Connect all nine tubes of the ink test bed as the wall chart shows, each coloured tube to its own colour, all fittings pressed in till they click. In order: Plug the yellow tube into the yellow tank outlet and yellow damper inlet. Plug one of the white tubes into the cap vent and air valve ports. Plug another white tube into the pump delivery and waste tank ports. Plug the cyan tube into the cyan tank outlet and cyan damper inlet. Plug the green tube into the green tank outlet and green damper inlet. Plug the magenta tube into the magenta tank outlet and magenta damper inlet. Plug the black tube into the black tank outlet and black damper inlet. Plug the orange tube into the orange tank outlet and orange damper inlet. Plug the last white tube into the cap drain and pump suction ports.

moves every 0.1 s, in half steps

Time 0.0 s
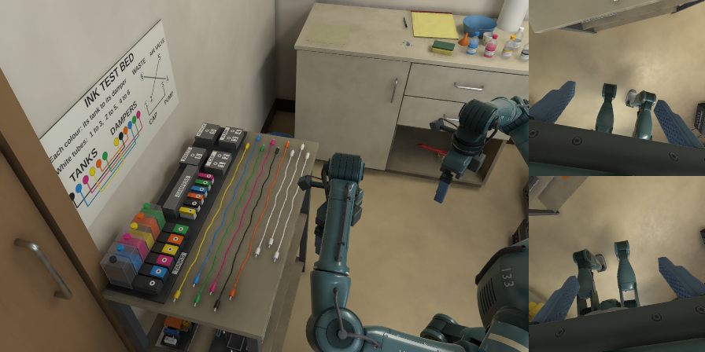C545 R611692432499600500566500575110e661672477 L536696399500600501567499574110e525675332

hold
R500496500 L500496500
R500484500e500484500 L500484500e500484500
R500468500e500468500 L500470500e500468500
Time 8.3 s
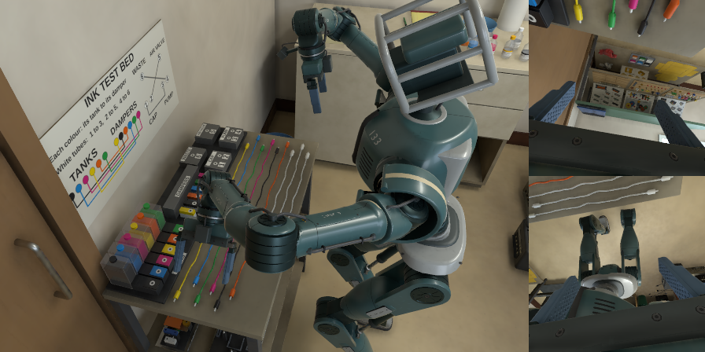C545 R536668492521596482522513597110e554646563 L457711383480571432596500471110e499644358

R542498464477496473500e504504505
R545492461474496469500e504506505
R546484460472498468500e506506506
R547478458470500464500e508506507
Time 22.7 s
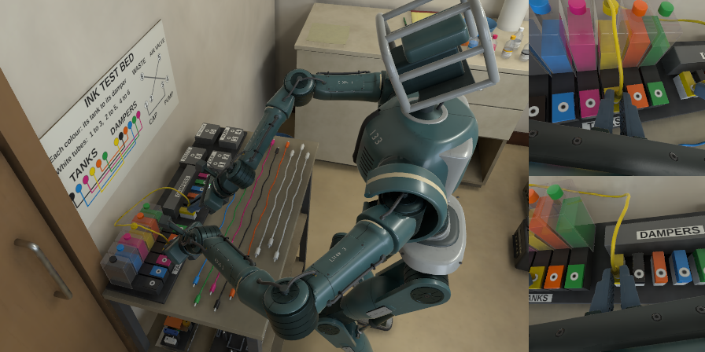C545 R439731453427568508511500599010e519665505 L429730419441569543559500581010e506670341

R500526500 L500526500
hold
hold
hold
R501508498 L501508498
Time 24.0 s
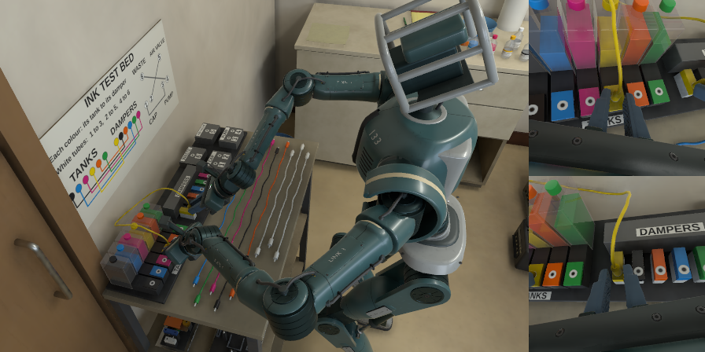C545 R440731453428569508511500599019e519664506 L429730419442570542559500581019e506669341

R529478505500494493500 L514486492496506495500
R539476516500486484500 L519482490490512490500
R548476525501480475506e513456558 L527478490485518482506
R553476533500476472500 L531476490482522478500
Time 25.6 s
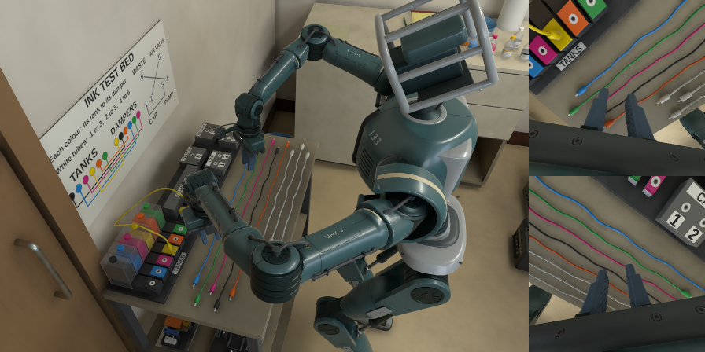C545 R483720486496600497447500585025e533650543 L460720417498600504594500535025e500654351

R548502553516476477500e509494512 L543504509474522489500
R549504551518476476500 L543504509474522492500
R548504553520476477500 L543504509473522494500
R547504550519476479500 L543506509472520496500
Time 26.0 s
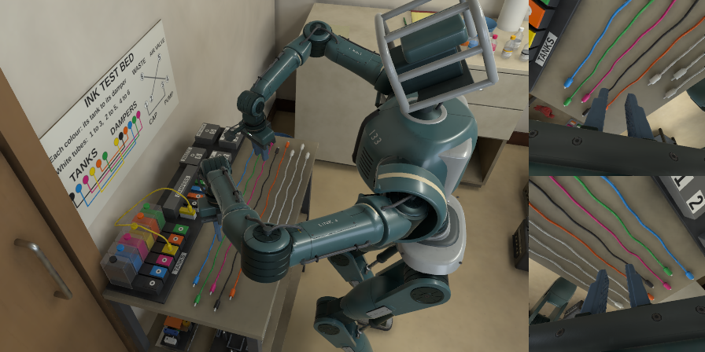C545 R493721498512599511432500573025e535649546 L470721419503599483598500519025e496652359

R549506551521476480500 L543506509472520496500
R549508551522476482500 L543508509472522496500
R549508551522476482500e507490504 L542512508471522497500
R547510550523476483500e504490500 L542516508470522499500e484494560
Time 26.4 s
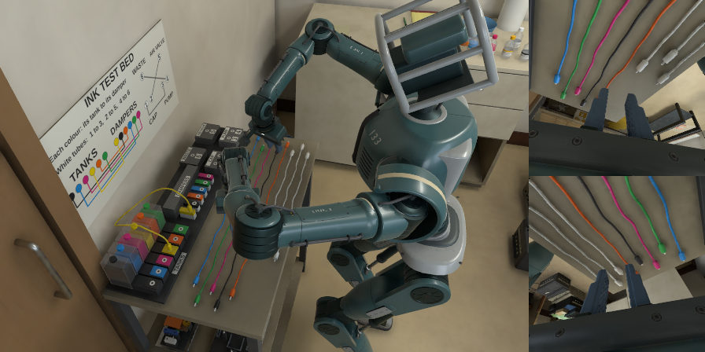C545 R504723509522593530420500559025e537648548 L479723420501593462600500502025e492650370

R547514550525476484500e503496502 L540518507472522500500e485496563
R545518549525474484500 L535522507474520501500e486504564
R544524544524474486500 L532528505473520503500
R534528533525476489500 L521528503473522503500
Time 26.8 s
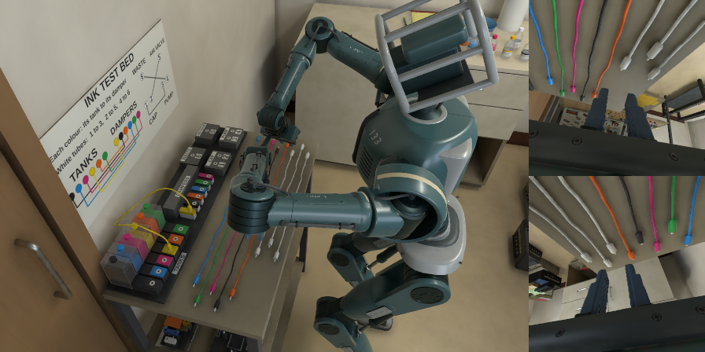C545 R513726519524584549411500545025e537647548 L487727422493584446599500488025e489651384

R524528523527478490500 L512526503473522503500
R514522512521480491500 L506520501477516503500
R507516504515486495500 L503512499484512504500
R503508499508492498500 L502504501
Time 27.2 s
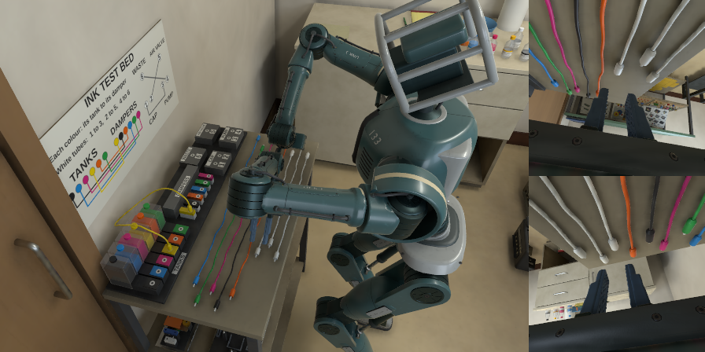C545 R518732523520572567404500529025e533650543 L489732422481571432596500473025e488654396

hold
L500500500500502500500
hold
R499504502500500500492 L500504500500500500492
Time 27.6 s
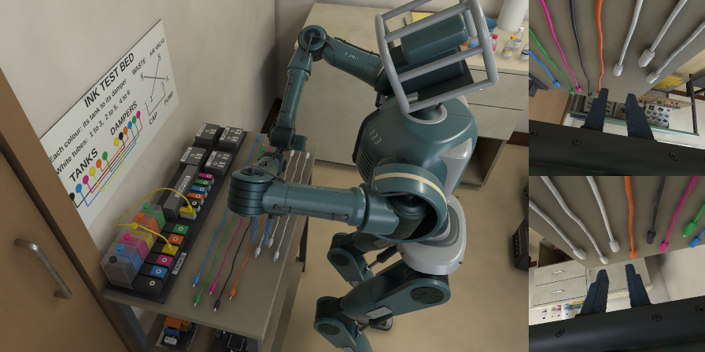C545 R518732523519571568404500528025e533651542 L489732422480571432596500472025e488655396

R496524502 L495524501
R496544502 L492544502
R496544502 L493546500
R497534501e492518491 L498536499
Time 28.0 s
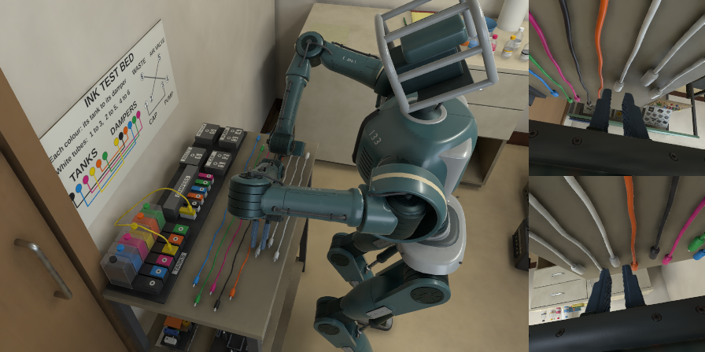C545 R517739524520571568404500528017e531656541 L488740422480571432596500472017e487660398

R501522498 L500522500
R500512500 L500512500
R500506500
hold
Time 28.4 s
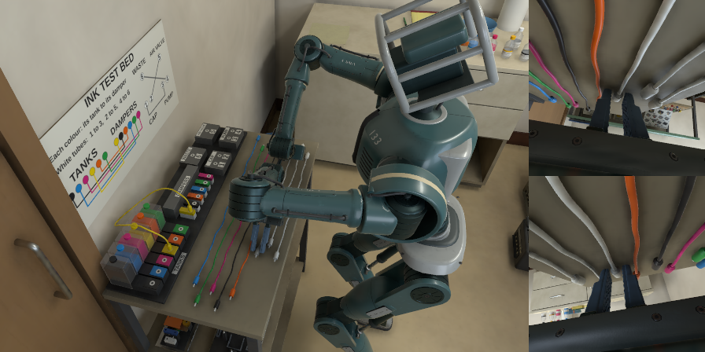C545 R517742524519571568404500528017e530657540 L488743422480571432596500472017e487662399

R500502500500500500483 L502502501500500500483
hold
hold
hold
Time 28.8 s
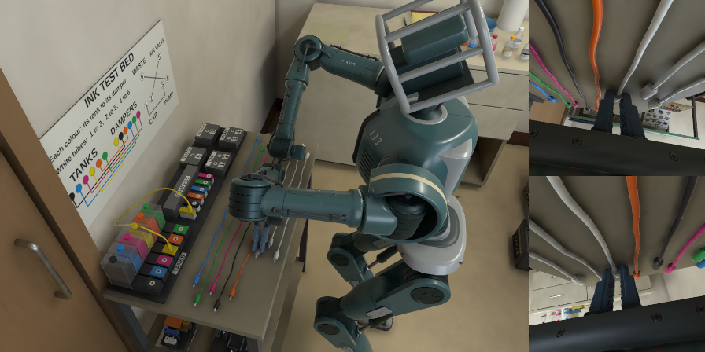C545 R517742523520571568404500528010e530657540 L488743422480570432596500472010e487662399

hold
hold
R498496499 L499496502
R497486501497502501500 L498484503504498498500e501480494
R496470502489510503500 L498466508511490497500
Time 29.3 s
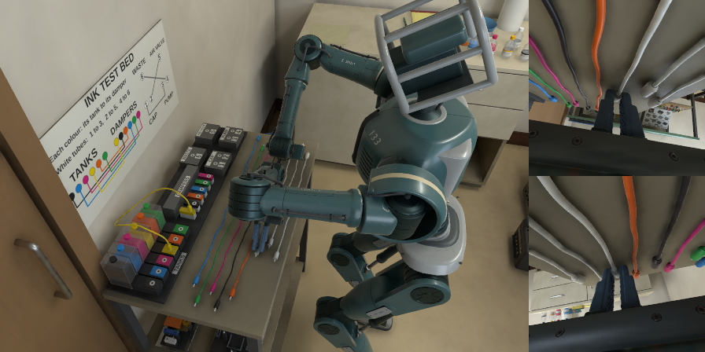C545 R517741523520571567404500528010e531656541 L488741423481571433596500473010e488660399

R494456503481518505500 L496448511518484497500
R489442503477522508500 L491432520524480495500
R484432504475524511500e548454549 L488422528526478494500
R477428508474524513500 L482418536527478497500
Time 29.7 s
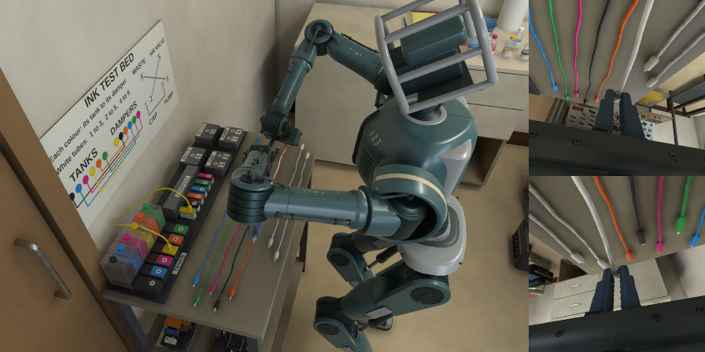C545 R515729524524583551410500543010e539648550 L486727427492582444599500486010e488651389

R471426511474524513500 L478418543529478498500
R465430512477524512500 L473424551529478498500
R460434514478524515500 L467430557528478500500
R452438516478524518500 L462438561527478502500e506478510
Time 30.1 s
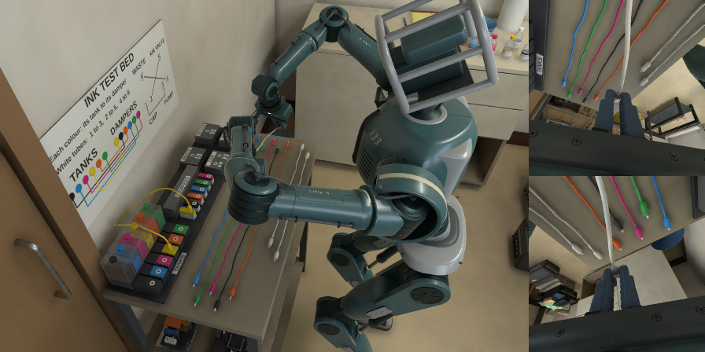C545 R507713527522593530419500558010e549643558 L481710438501593463600500503010e490645385

R445442519478524518500 L458446566528480504500e504482516
R441450519480522519500 L455456571529480505500e501490522
R435458520480522519500 L452462571529478505500
R432464521481524521500 L453470574527478506500
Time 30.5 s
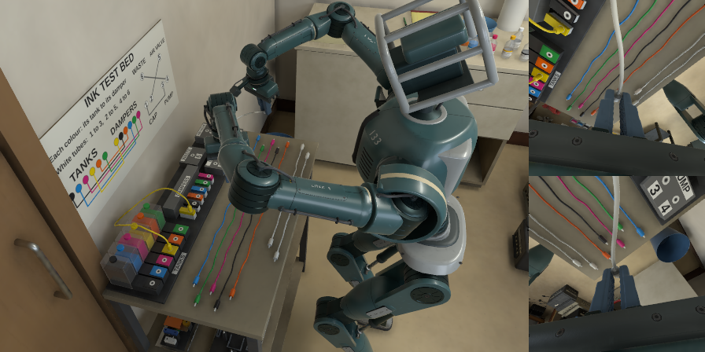C545 R494702531512599512430500572010e553642561 L471699453503599484598500519010e491643390

R431470523483524522500e502500501 L450476575527478509500
R431476523483524522500e498500499 L449480577527480509500
R427480523484524523500e495506497 L449482577528480512500
R427484523486524524500e490510497 L450486579527478513500
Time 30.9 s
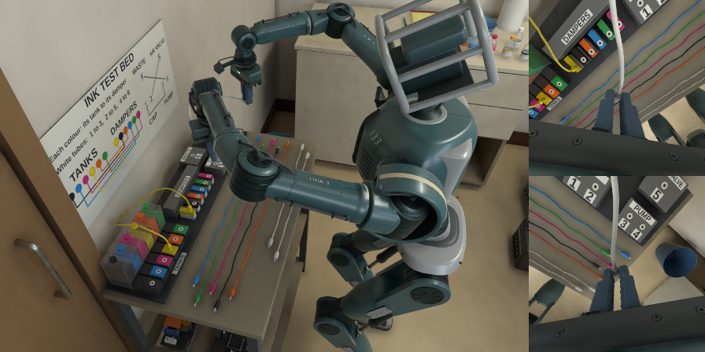C545 R479696536496600497445500584010e552642560 L460694470499600504594500535010e491644399

R427484523486524524500e490512497 L451490580527478513500
R427486523487522527500e490510497 L453494581527480513500
R427490523488524528500e489510496 L453498581526478515500
R427494523489524526500e488510493 L455504582525478517500
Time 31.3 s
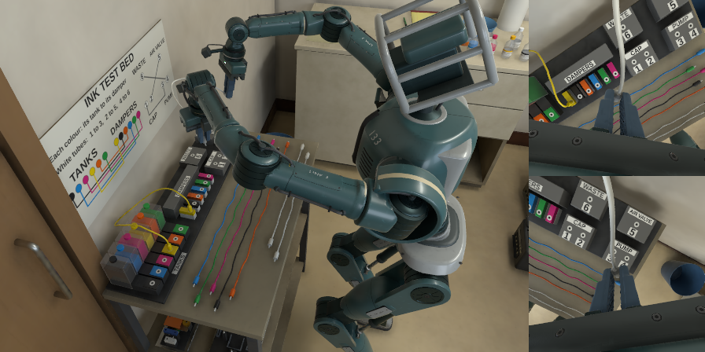C545 R463693541476597490461500592010e550645559 L450692488488597523586499550010e492646409

R427500523491524527500 L459510583524480518500
R428512521493524528500 L465522581522480517500
R432524521493522528500 L469534581521478519500
R443542518495522529500 L480546579523478520500e511522541
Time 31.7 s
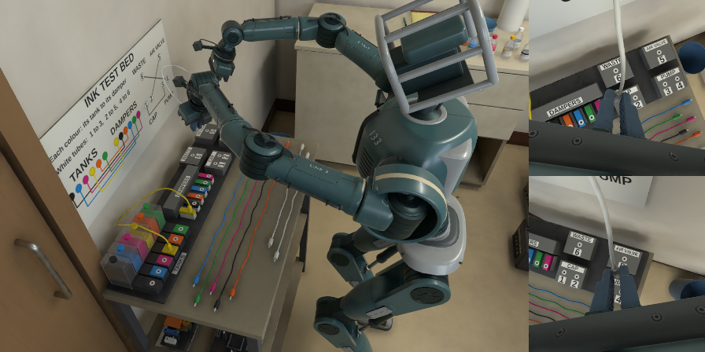C545 R447695546455589489478500598010e546649558 L442696506471589535577500564010e494651421

R458560513496522530500 L498554571522480522500e507520527
R478570506497516529500 L528556544519486523500e497506494
R497572501496508528500 L556556516519494520500
R507574495497502526500 L563560495520498518500
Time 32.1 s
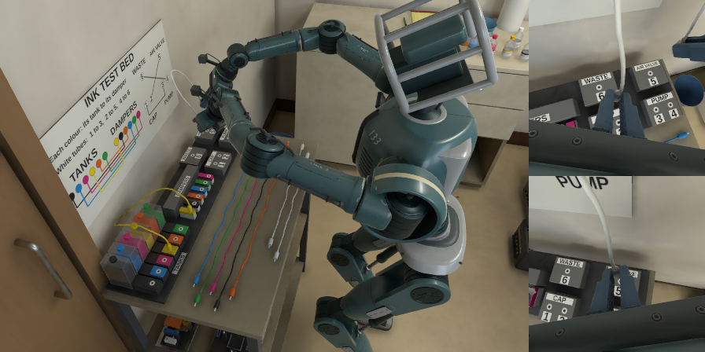C545 R441709548436577494490500600010e550657563 L447708516453577544569501572010e494652421

R510574494499500522500e525530521 L558568487517500514500
R507564495499498513500e508526509 L539566488509502508500
R506550494499498506500e501520503 L520558493
R502534497 L508542498
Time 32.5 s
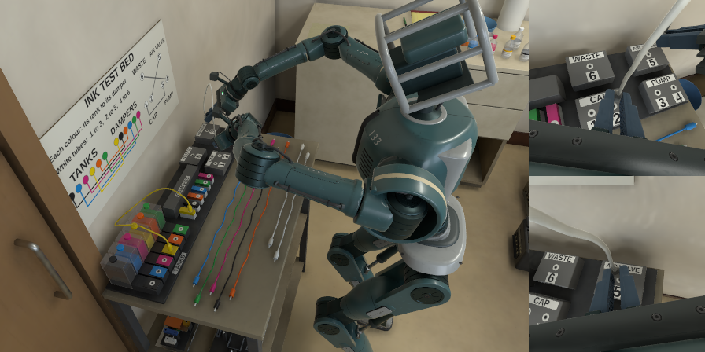C545 R443722547428569493490500599010e553663565 L456721514449569550570500572010e492656417

R501522498 L503526499
L500514500
R500502500 L500504500502500501500
R500500500
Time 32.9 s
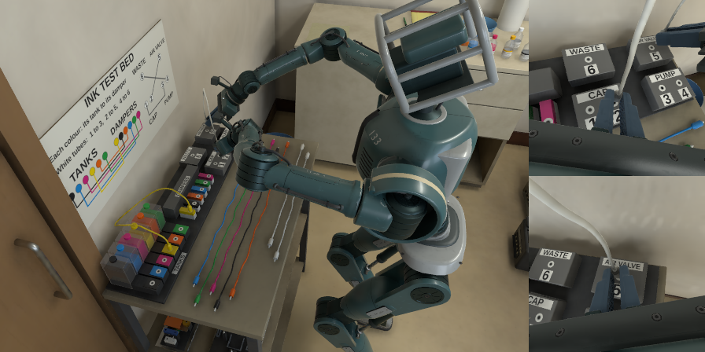C545 R443725547428569493490500599010e552664565 L456725514448569551570500572010e492658417

hold
hold
R498508499 L500510500497500498500
R497516498 L499518502496500495500
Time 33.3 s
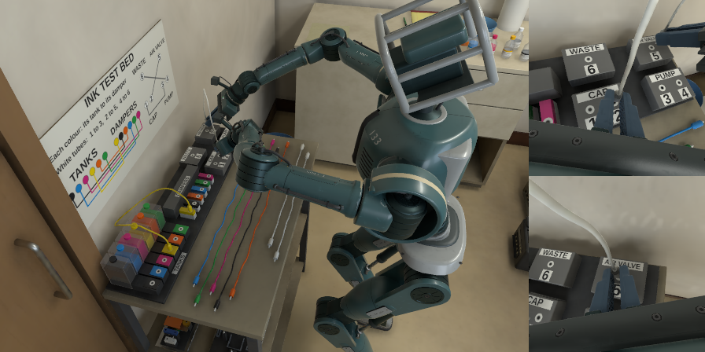C545 R443726547428569493490500599010e552664565 L456726514449570550570500572010e492658417

R498516499 L501518503
R500512500 L502512501498500499500
R500510500 L500510500
R500512500 L500512500
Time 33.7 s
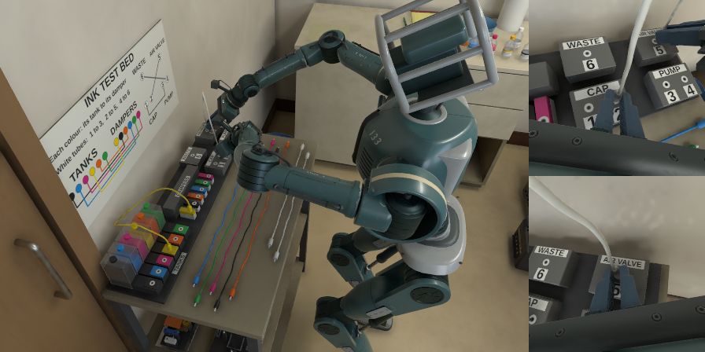C545 R442729547428569493490500599010e551666564 L456729514450571549570500572010e492660418

R500514500 L500514500
R500518500 L500518500e502502504
R500522500499500497500 L500522500
R500526500 L500524500
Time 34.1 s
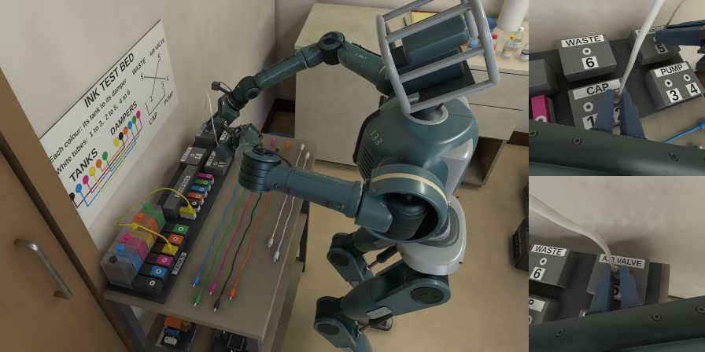C545 R442730547427568493490500599010e551667564 L456731514449570549570500572010e492661419

R501526498 L500524500
hold
hold
hold
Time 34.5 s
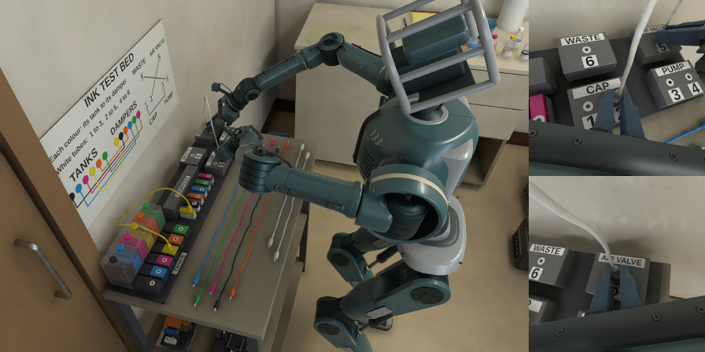C545 R442731547427568493490500600010e551668564 L456732514449570550570500572010e492662419

hold
hold
R503510499 L500508500
R501502498500500496514 L500500500498500496515
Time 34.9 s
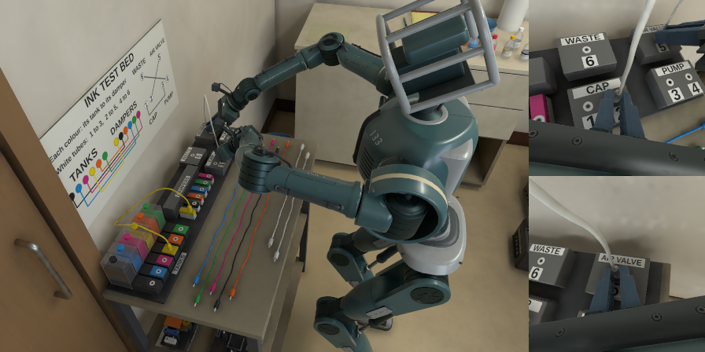C545 R442731547427568493490500600010e551668564 L456732514449570550570500572010e492662419

R501500498499500497509 L500500500498500499509
hold
hold
L500498500
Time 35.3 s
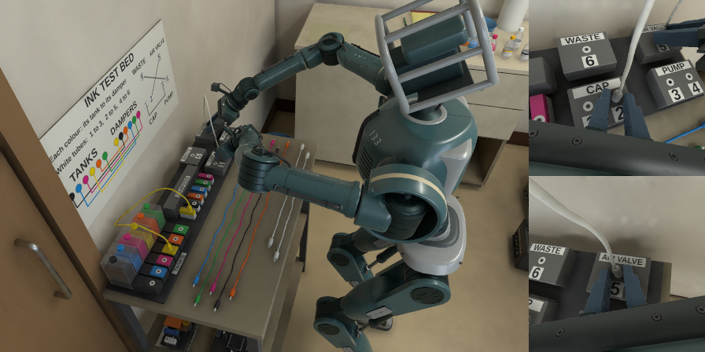C545 R442731547428569493490500599019e551667564 L456732514449571549570500572019e492661419

R503496502 L502496497
R510492503501500498500 L507490492
R520482502500496496500 L513484485498502496500
R528476500501494491500 L517478478495506493500
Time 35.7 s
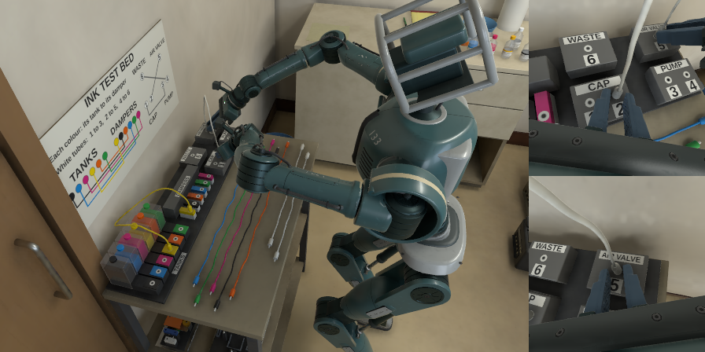C545 R444729547429570492489500599019e553666566 L458730512450572549570500571019e491659417

R534468501503488483500 L523474467488512489500
R540462498505482475506e512470507 L529474457479516484506
R548458493505478471500e513466505 L531476451477518480500
R553460489505476471500e510470503 L531480446477520480500
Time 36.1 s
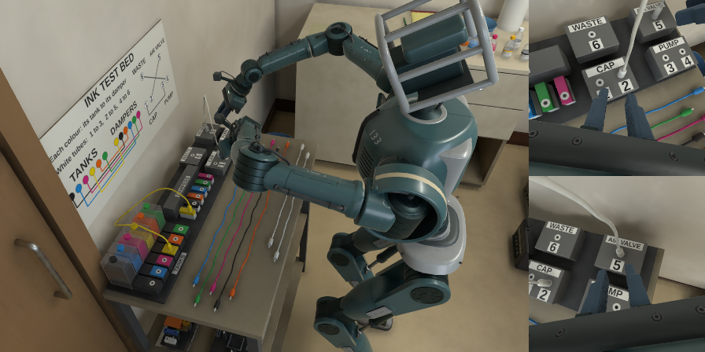C545 R453721547443581487477500597025e557660568 L464724503464582544578500563025e491651410

R552462486508476470500 L533486443476522482500
R553464484511478469500 L533486443476522482500
R556468479512478472500 L531490442473520482500
R557474477512478472500 L531494439472520484500e500488479
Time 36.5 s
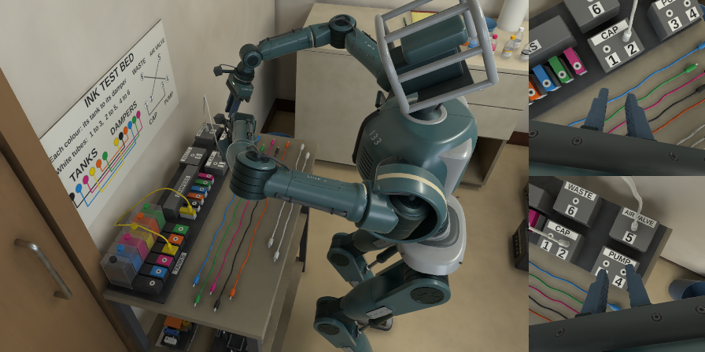C545 R465713543464592485460500592025e558654567 L470721491481593532587500550025e490648402

R559482478514478471500 L531496439474522485500e502484480
R560488479516478472500 L531498439473520487500e502488485
R564494481516478472500 L529500438470520487500
R565500484516478472500 L528500440470520487500
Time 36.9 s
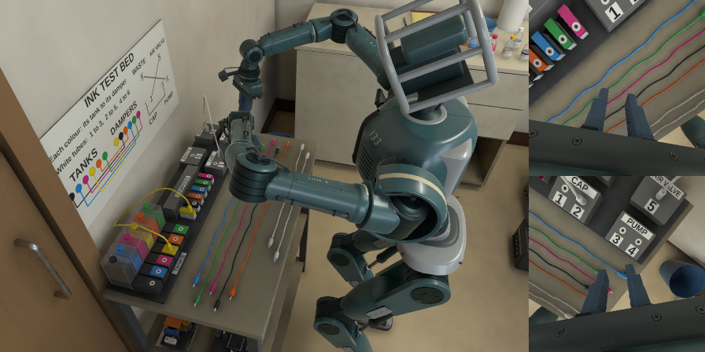C545 R479710538486599491445500584025e558649566 L477720477494599514593500536025e490645398

R566506485517478475500e500478493 L528500440471520490500
R567510488518478476500 L529502438470520492500
R567512488520478477500 L529504438470520492500
R566514490522476478500 L529504438470520492500
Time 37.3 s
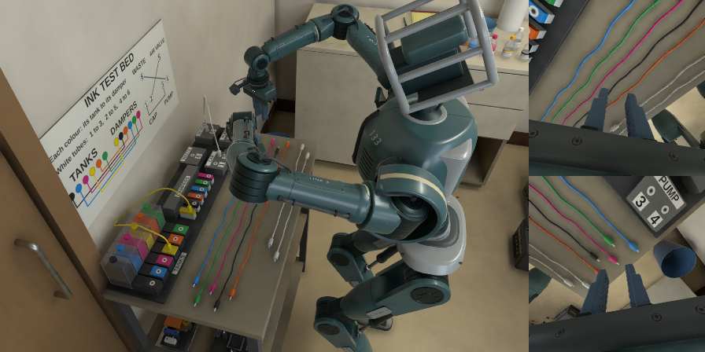C545 R494712535505600505432500573025e558645565 L483720464501600492598500521025e491644396

R565516491522476478500 L529506438471520495500e504486500
R565520491522478478500 L529506438470520496500
R567522492523478481500 L529508438470520496500
R564524493524478482500e488490489 L529510438471520497500
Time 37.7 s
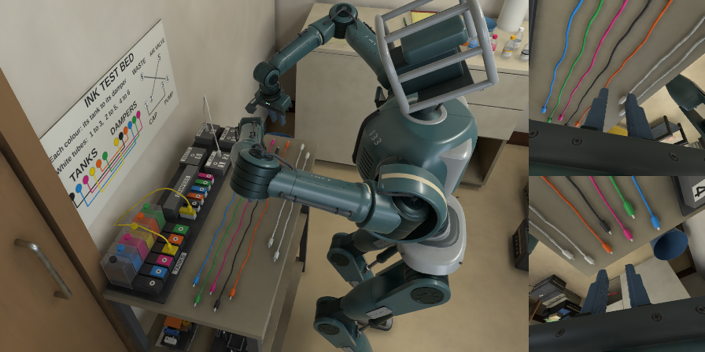C545 R508716533517596524420500560025e556644564 L489722450502595470600500505025e491642397

R562526492526478483500e481492485 L529512438470522499500
R561530494525478484500e476498482 L528514440469520501500
R559538495525478484500 L528520444468520503500
R550542494527478485500 L526526448470520504500
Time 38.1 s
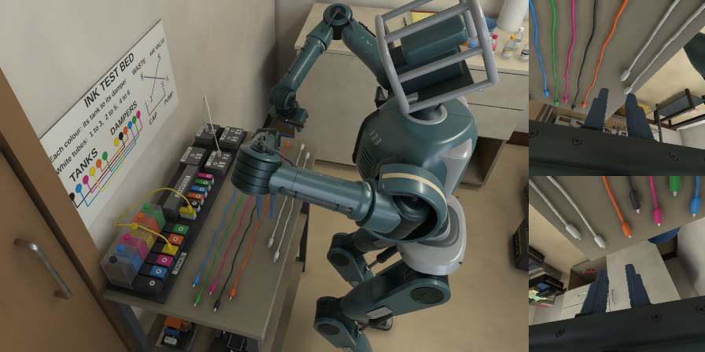C545 R522723532523586545411500545025e551643560 L495725437494586449599500489025e492641399

R536540493528478488500 L520528458470520504500
R524536495527478490500 L513528473472520505500
R513528498521482491500 L508524486476516505500
R503518499516488493500 L503518495482512503500e506512542
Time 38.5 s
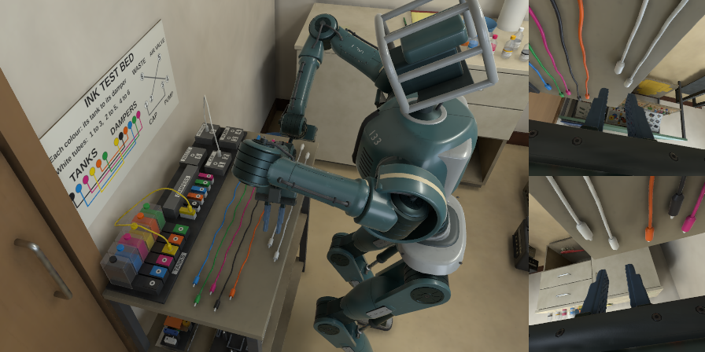C545 R527731531521575563405500532025e541647552 L498731430484575436597500476025e492645409

R500508500509494496500
L502502501497502501500
hold
hold
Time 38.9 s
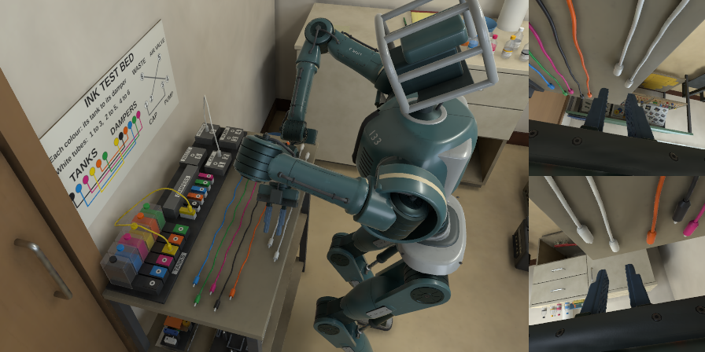C545 R527732531520571568404500528025e538649549 L499733430480571432596500472025e493646412

R497524501500500500492 L496524500500500500492
R495544501500498500500 L492546502
R496546500 L494546503
R498534499 L499534502
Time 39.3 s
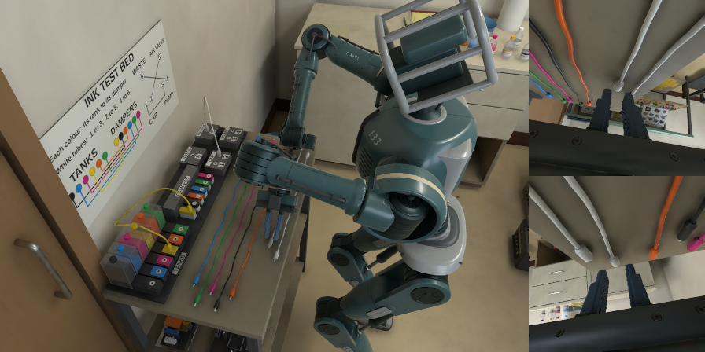C545 R526739531520570568404500527025e536654548 L498740430481570432596500472017e492651414

R500522500 L500522500
R500512500 L500512500
R500506500 L500506500
hold
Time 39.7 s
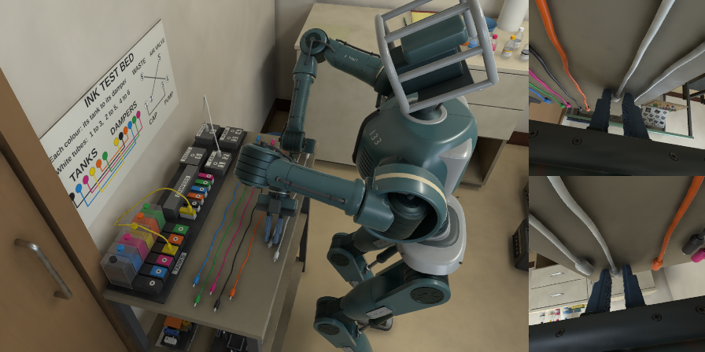C545 R526742531519570568404500527017e535656548 L498743430480570432596500472017e492653415

hold
R500502500500500500483 L500504500501500498483
hold
hold
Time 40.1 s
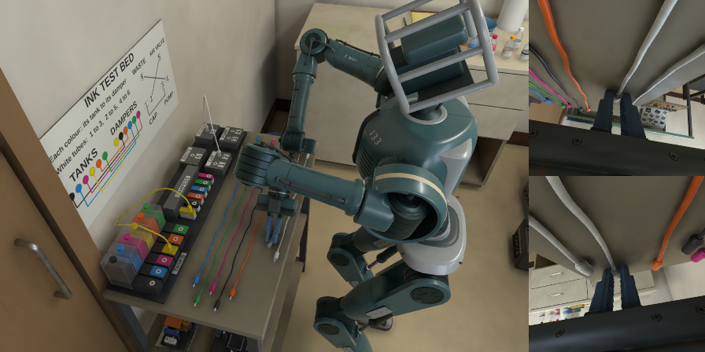C545 R526742531519570569404500527010e535656547 L497743430480570432596500472011e492653415

hold
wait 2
R500496500 L502496501
R500490500496502500500e505484503 L501486503504498498500
R497476501489510503500e523474525 L496466507511492497500
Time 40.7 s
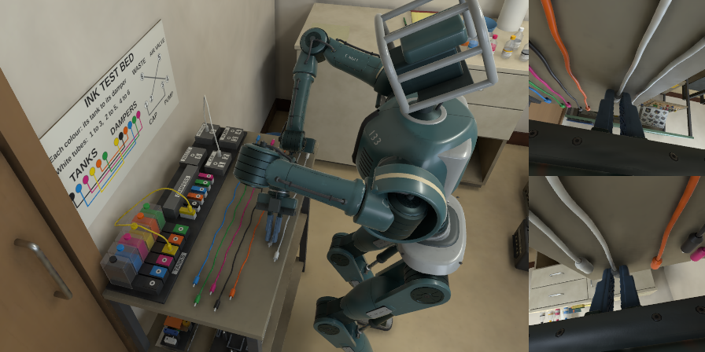C545 R526742531519571568404500527010e536654548 L498742430481571432596500472010e492652414

R495462501482518508500e541470542 L496450511518486497500
R495450501476522509500e553466549 L490434517525484496500
R492442502474524508500e558462547 L484422523528482495500
R489436503475524511500 L476418530528482495500
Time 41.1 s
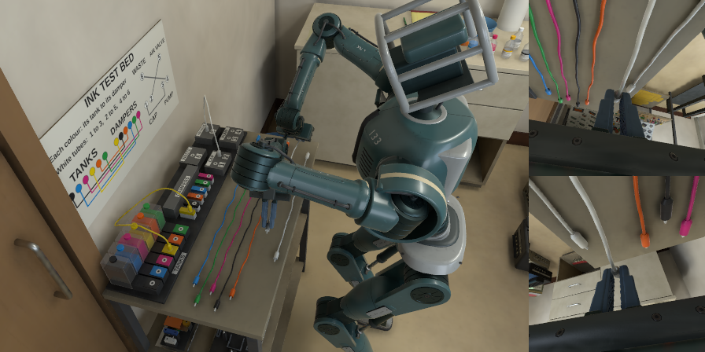C545 R525731531524583551409500542010e546647557 L495728434491583445599500484010e492642402

R486434504476524514500 L469420538527482497500
R485436505476524514500 L462426543527482497500e511468465
R483436506476524514500 L456432548527482497500
R478436506478524515500 L449440552528482500500
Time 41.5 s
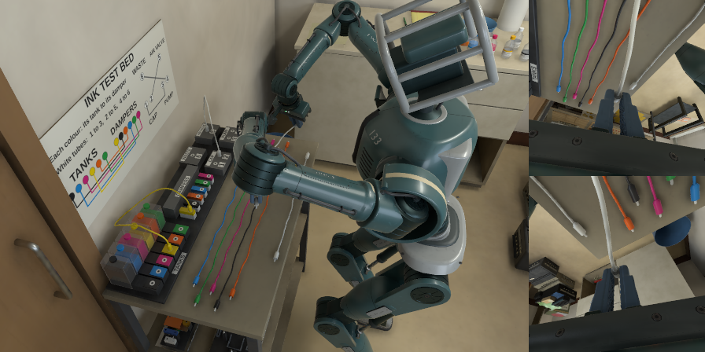C545 R522717532522593530418500558010e561642566 L487711444499593463600500498010e494635393

R475438507478524518500 L446448554529482503500
R470442508480524519500 L441456558529482503500
R464446510480524519500e535492511 L440464560529482503500e499502513
R456452509482524520500 L437470561528482504500e499504518
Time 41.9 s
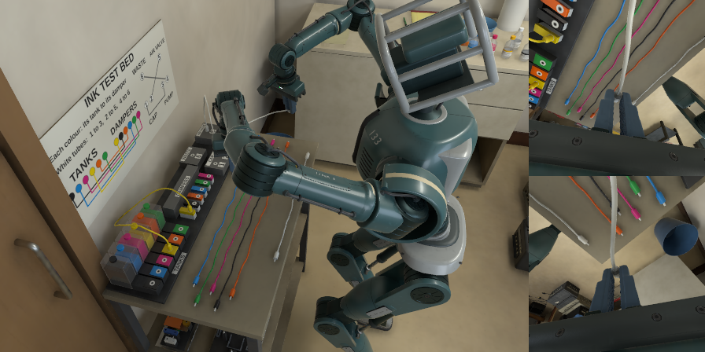C545 R515703534512599512430500572010e570641570 L475700456503599483599499512010e494635394

R450460510481524521500 L435474562527482506500e498508524
R446468510483524522500 L434480563528482507500
R442474513484524523500 L434482563527482509500
R439484513486524524500 L436486563527482509500
